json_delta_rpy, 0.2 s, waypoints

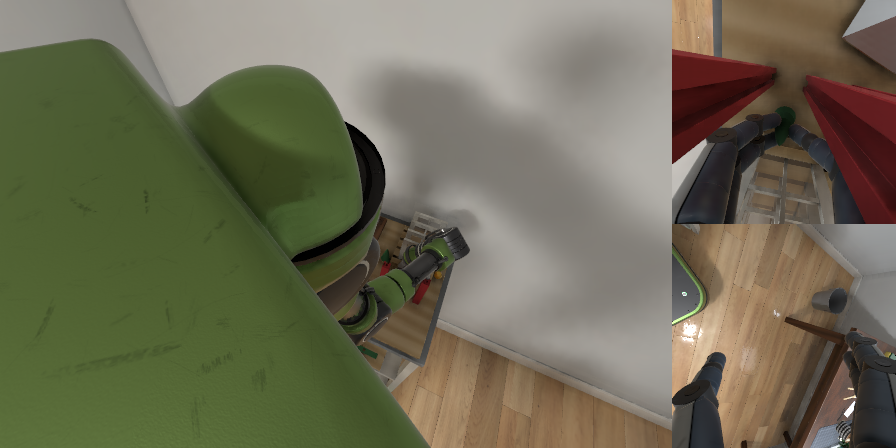R 340 -317 110, 40 -15 -90, 85 -31 43, 126, tips 0 -75 146, 12 74 147, -12 74 147. L 464 387 69, 5 -5 -100, -74 66 -7, 7, tips 0 13 145, 12 -12 146, -12 -10 146. Base. Head 68 55. Camera 60 68 998, 22 54 -82, 93 -38 0

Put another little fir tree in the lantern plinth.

{"right": {"position": {"x": -0.1, "y": 0.0, "z": 0.0}, "index": {"index_x": 0.0, "index_y": -0.1, "index_z": 0.0}, "middle": {"middle_x": 0.0, "middle_y": -0.1, "middle_z": 0.0}}, "left": {"position": {"x": 0.0, "y": 0.4, "z": 5.1}, "rotation": {"roll": 0.0, "pitch": 0.0, "yaw": -0.5}, "grip": 0.00, "thumb": {"thumb_x": 0.0, "thumb_y": -6.8, "thumb_z": -2.4}, "index": {"index_x": 0.0, "index_y": 6.6, "index_z": -2.5}, "middle": {"middle_x": 0.0, "middle_y": 5.0, "middle_z": -2.0}}}
